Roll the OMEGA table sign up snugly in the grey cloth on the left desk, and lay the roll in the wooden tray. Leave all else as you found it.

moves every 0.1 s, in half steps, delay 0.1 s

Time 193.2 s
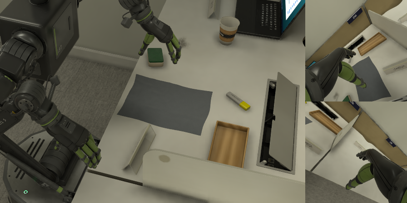C544 R462748445499600501597501475096t515488623i521606624m504606625r487607622l472604602e381749456 L517737541499600501403499526096t515512623i521394624m504394625r487393622l472396602e505702626

B528481496
B519487497
B509494498
L496496505
hold
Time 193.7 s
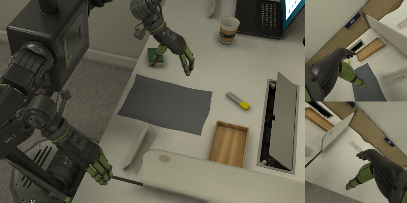C544 R468747435499600501596501473096t515488623i521606624m504606625r487607622l472604602e390749444 L525736530500600501404499527096t515512623i521394624m504394625r487393622l472396602e516702613

hold
hold
hold
hold
hold
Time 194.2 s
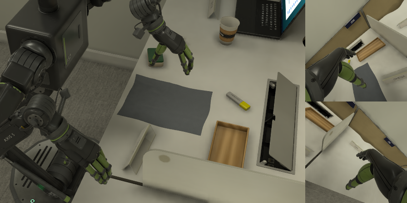C544 R468747435500600501596501473096t515488623i521606624m504606625r487607622l472604602e390749444 L525736530500600501404499527096t515512623i521394624m504394625r487393622l472396602e516702612

hold
R504510514501500498500t500505501i500495501m500495500r500495500l500497502 L495514506497500500500t500496501i500505501m500505500r500505500l500503502
R511528525504502498500 L492536506494502500500
R517548538508502496500t500505501i500493501m500495500r500495500l500497502 L489556509490502502500i500507501m500505500r500505500l500503502
R523560551511502496500t500506500i500495500m500495500r500495500l500496502 L487572512489502504500t500493500i500506500m500505500r500505500l500504502
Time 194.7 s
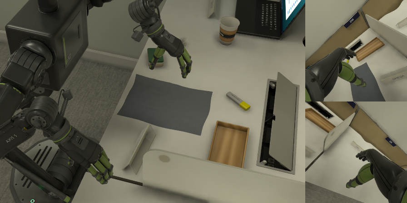C544 R470752438501600503596500473093t515493624i521601625m504602625r488602622l472602604e390751445 L524742531499600498404500528095t515508624i521399625m504398625r488398622l472398604e517705614

R526568559512502495500t500506500i500495500m500495500r500495500 L487582515487502502500i500505500m500505500r500505500
R528570560512504495500t500505500i500496500m500495500r500495500l500497501 L484586515486502504500t500495500i500504500m500505500r500505500l500503501e515554531
R528572560512504495500t500505500i500495500m500495500r500495500 L481588516486502504500t500494500i500505500m500505500r500505500e513554532
R525572560512502495500t500506500i500495500m500495500r500495500 L483588514486502504500t500494500m500505500r500505500e509558526
R525572560514502493500t500506500i500496500m500495500r500495500l501491504 L484588515486504504500t500494500i500504500m500505500r500505500l501509504
